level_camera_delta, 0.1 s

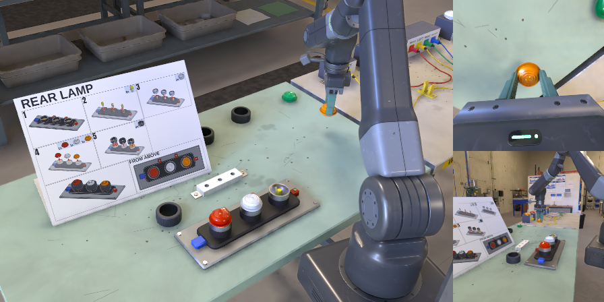R 319 756 1243, 0 100 0, 10 0 99, 40. Base. Camera 1700, 1 60 80, 100 -2 0

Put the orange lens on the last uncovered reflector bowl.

R475495453499500500494 B500500500
